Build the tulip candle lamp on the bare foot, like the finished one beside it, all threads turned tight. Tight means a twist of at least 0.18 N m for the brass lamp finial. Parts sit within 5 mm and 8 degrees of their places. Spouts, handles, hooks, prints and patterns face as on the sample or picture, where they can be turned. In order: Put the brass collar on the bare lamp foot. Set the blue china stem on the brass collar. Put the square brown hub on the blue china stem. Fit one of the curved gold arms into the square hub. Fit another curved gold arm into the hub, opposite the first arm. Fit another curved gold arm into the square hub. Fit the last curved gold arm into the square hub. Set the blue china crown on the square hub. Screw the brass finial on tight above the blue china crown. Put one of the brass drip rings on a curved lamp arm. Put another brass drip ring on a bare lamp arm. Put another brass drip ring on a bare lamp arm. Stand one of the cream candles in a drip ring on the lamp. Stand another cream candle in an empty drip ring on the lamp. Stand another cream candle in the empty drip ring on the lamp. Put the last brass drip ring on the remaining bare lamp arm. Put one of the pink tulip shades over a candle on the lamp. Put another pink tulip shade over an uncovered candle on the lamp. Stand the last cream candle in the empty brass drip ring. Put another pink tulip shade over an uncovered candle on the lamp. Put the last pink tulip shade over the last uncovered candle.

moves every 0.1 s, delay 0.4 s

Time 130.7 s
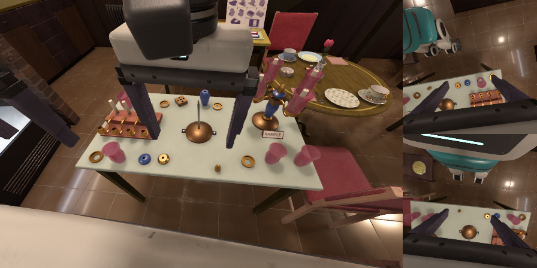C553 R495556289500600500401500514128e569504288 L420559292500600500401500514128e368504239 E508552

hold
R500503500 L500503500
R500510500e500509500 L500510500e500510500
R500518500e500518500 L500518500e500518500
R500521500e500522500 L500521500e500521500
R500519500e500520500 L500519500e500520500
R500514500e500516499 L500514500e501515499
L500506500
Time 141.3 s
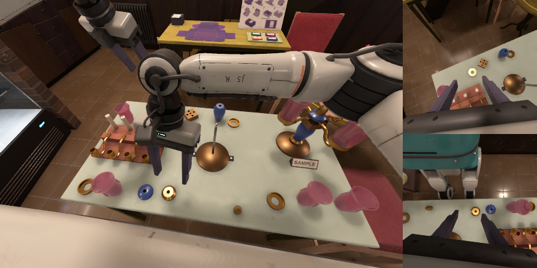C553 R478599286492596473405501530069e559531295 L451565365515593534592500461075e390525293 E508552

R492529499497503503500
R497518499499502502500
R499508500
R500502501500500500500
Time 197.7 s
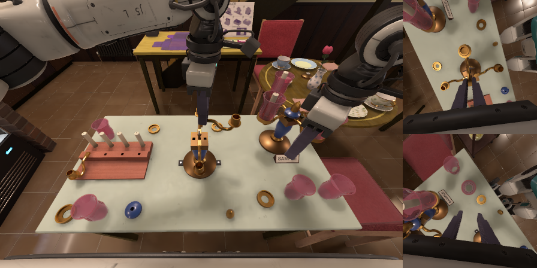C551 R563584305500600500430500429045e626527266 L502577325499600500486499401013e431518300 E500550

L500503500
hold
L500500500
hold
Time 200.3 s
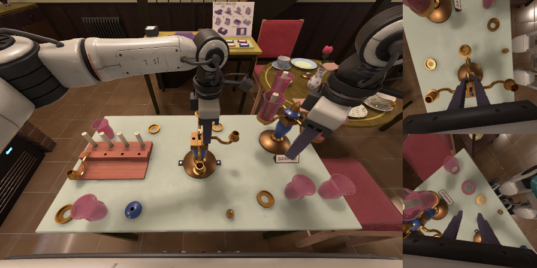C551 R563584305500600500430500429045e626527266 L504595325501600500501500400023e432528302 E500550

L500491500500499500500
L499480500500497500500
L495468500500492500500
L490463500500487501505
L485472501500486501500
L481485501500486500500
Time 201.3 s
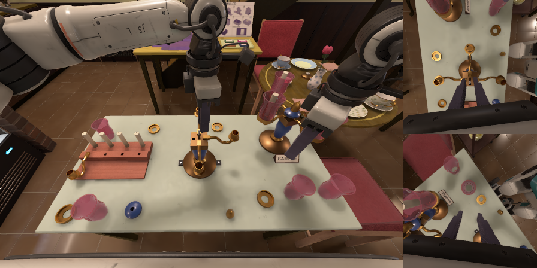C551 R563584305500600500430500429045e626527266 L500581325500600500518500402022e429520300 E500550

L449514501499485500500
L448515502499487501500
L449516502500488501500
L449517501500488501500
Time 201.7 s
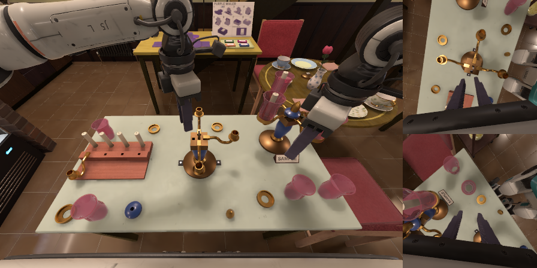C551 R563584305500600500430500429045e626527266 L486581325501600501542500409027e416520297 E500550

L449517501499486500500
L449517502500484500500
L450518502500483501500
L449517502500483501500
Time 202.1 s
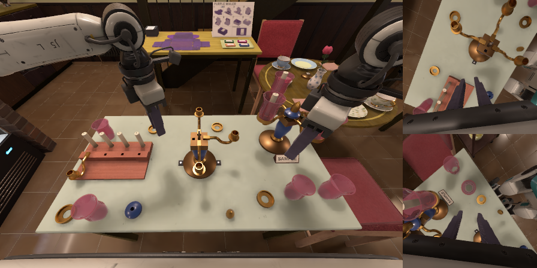C551 R563584305500600500430500429045e626527266 L463588326501600501560500420027e397524289 E500550

L449517501500483500500e477505473
L449517501500483500500
L450517502500483501500
L450518502500483501500
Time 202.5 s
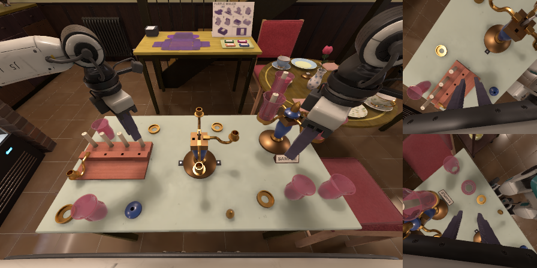C551 R563584305500600500430500429045e626527266 L441595326501600500577500436027e383529278 E500550

L449517502500483500500
L449517501500483500500
L450517502500483501500
L451517502500484501500
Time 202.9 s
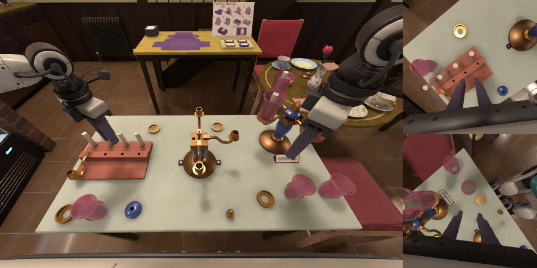C551 R563584305500600500430500429045e626527266 L419602327501600500591500458027e374531266 E500550

L459514501500486501500
L469512501500489501500
L483511501501493500500
L494510501501496500500
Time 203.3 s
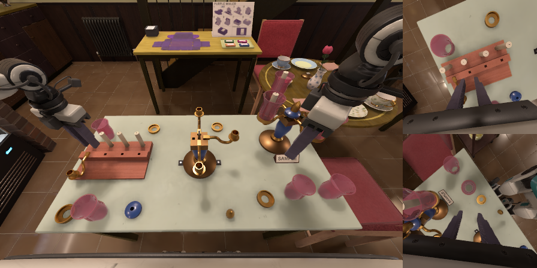C551 R563584305500600500430500429045e626527266 L397610327501600500598499483027e369535258 E500550

L499507500500498501500
hold
hold
hold
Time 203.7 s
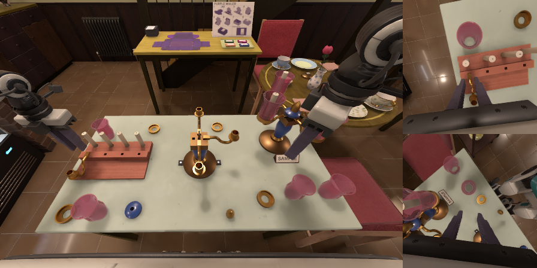C551 R563584305500600500430500429045e626527266 L383616328501600500600499499027e368536255 E500550

L501507500e501499503
L501514500e501500502
L500519500e501502502
L500521500
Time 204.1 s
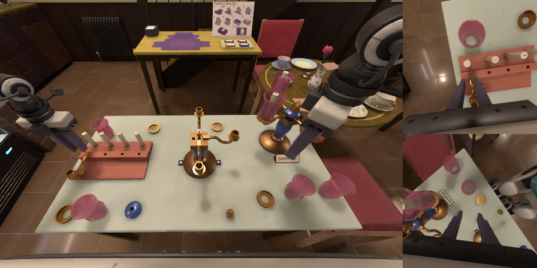C551 R563584305500600500430500429045e626527266 L383618328500600500600500501027e368537255 E500550

L500516500
L500511500
L500505500
hold
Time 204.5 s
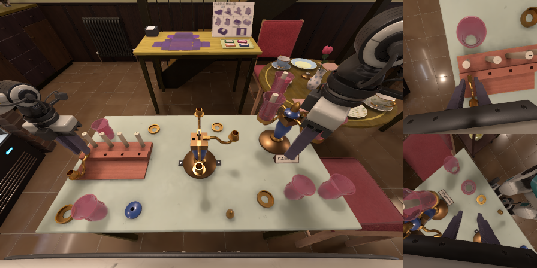C551 R563584305500600500430500429045e626527266 L383623328500600500600500501027e369537256 E500550

hold
L500500500500500500473
hold
hold
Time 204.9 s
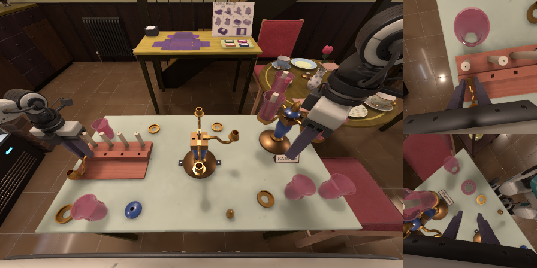C551 R563584305500600500430500429045e626527266 L383628328500600500600500501027e369539257 E500550

hold
hold
hold
hold
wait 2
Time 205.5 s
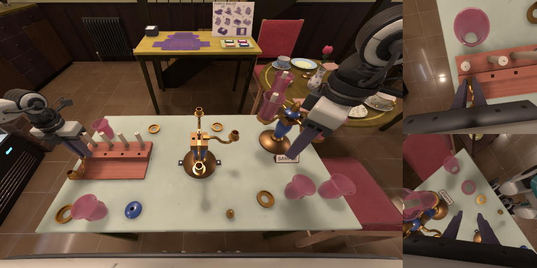C551 R563584305500600500430500429045e626527266 L383628328500600500600500501013e369539257 E500550

hold
L500492500
L500483500
L500475500500503500500
L504472500500506500500
L518473500500511500500
L532478499500515500500
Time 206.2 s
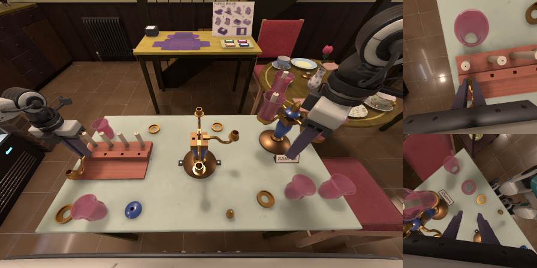C551 R563584305500600500430500429045e626527266 L383626328500600500600500501013e369538257 E500550

L541482498499517500500
L545483498499518500500
L547484498500518499500
L546484499500518499500e509491516
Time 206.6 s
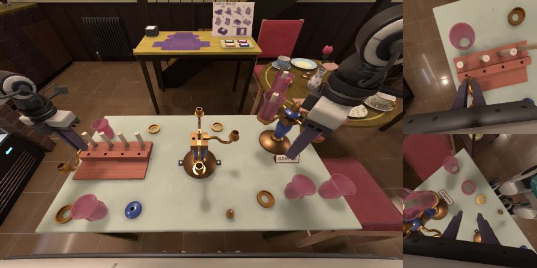C551 R563584305500600500430500429045e626527266 L388615328500600501599501489013e368536256 E500550

L546484499499518500500e512492521
L546484498499518500500e513493521
L546484498500518499500
L546483498500518499500
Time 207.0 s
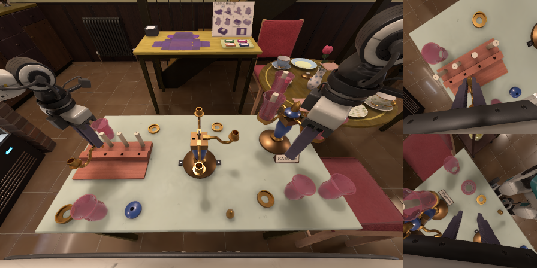C551 R563584305500600500430500429045e626527266 L408608327500600501593501463013e371534260 E500550

L547484498499517500500
L546484499500517500500
L547483499500517500500
L547483498500515500500e527488524
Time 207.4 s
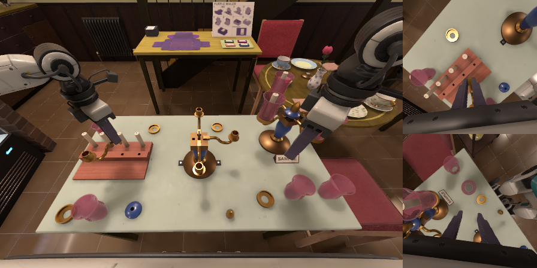C551 R563584305500600500430500429045e626527266 L428601326500600501579500439013e376531269 E500550

L548483498500514500500
L549484498500513499500
L550484498499514499500
L549485499500515500500
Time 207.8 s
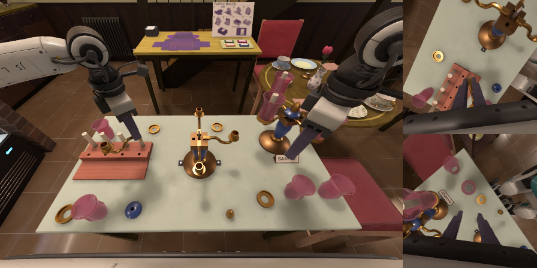C551 R563584305500600500430500429045e626527266 L445595326500600500563501422013e386528280 E500550

L545487498500517500500
L539490498500518499500
L530493499500517499500
L523498499500517500500
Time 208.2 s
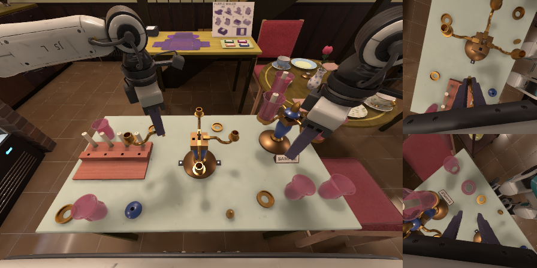C551 R563584305500600500430500429045e626527266 L470586325500600500542500409013e400523291 E500550

L521503500500514500500
L519507500500511500500
L512509500501507500500
L504510500501504500500
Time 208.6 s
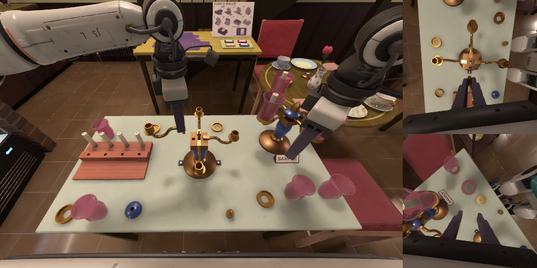C551 R563584305500600500430500429045e626527266 L485583324500600500518500402013e414521297 E500550

L500507499500502499500
L500503500
L500501500500500500500
L500500500
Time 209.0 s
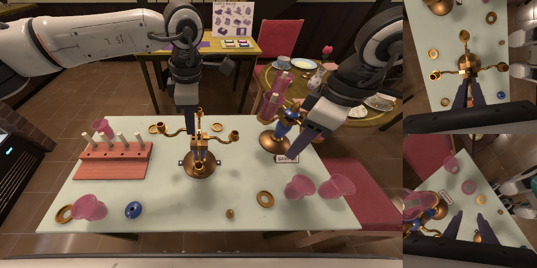C551 R563584305500600500430500429045e626527266 L492586324500600500503500400013e421523299 E500550

hold
hold
L500501500500500501500
L499503500
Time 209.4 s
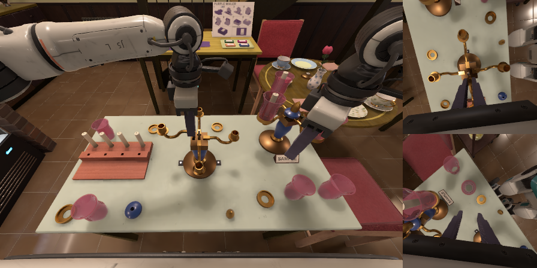C551 R563584305500600500430500429045e626527266 L492587324501600500501500400013e421524299 E500550

L499505501500500501500
L499506501
L500506500
L500505499
L500505500
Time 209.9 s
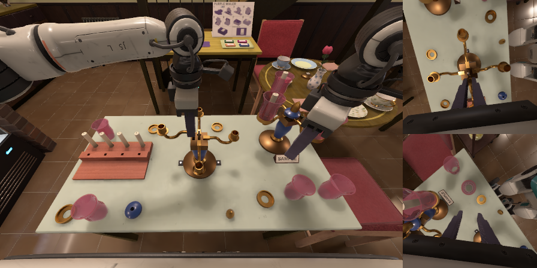C551 R563584305500600500430500429045e626527266 L492588324500600500501500400013e421524299 E500550

L500505500
L500506500
L500506500
L500505500
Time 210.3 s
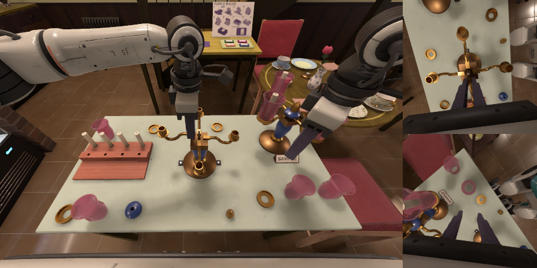C551 R563584305500600500430500429045e626527266 L492591324499600500501500400013e421525299 E500550

L500505500
L500505500
L500505500500500500510
L500503500500500500509
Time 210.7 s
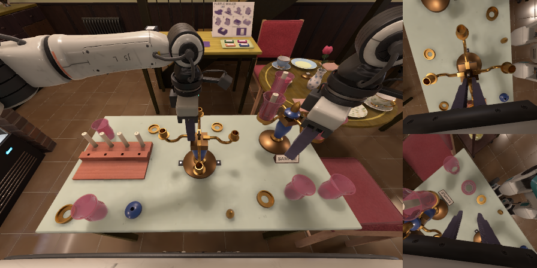C551 R563584305500600500430500429045e626527266 L492593324499600500501500400013e421526300 E500550

hold
hold
hold
hold
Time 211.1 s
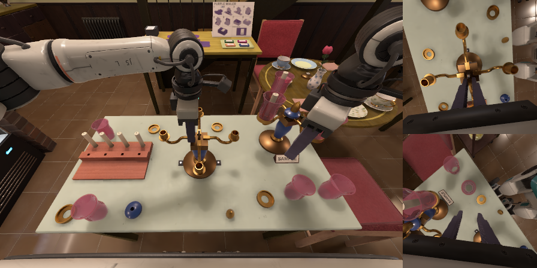C551 R563584305500600500430500429045e626527266 L492596324499600500501500400013e421528300 E500550

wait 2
L500492500500501500500
L499483498
L492477492500503499500e488486495
L483476485500506497540
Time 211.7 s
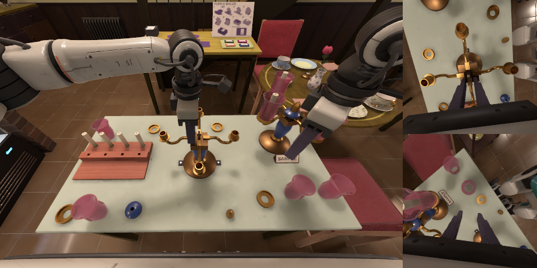C551 R563584305500600500430500429045e626527266 L492596325499600500501500400022e421528300 E500550

L474479476500508496540
L467484469499510495540
L463495466498511495540
L463508466498511495540
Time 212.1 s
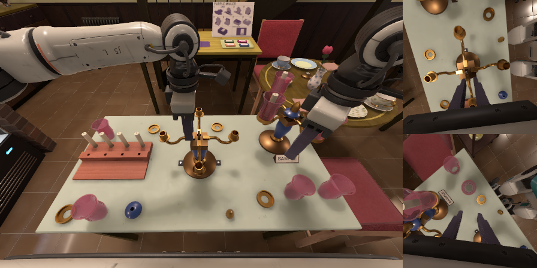C551 R563584305500600500430500429045e626527266 L489588322501600500498500400022e419524299 E500550

L465520467498510495529
L467528469498509496500
L469533471498508497500
L471536473498507497500
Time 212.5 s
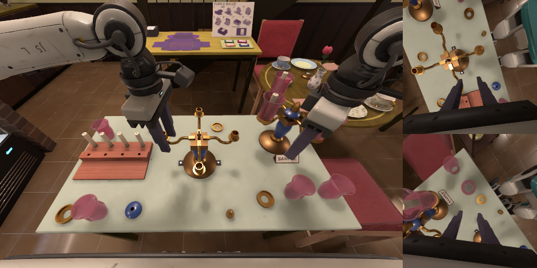C551 R563584305500600500430500429045e626527266 L475584309508600499483501401054e400524291 E500550

L472538474498507497500
L472538474498508496500
L473538474498508496500
L474538475498508497500
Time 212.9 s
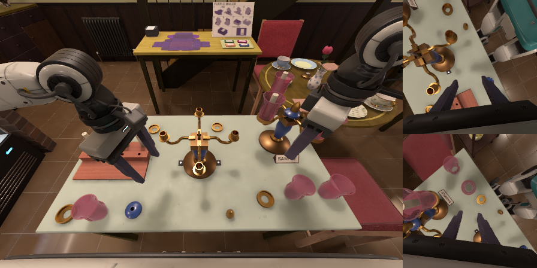C551 R563584305500600500430500429045e626527266 L461596296514599496470501405072e382532276 E500550

L477537478498508497500
L482534483498507497500
L490526491499505498500
L497517497
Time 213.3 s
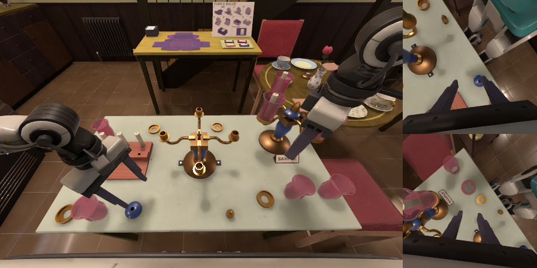C551 R563584305500600500430500429045e626527266 L449613284520598492459500409072e370540258 E500550

L500508500499501500500
L500503501
hold
hold
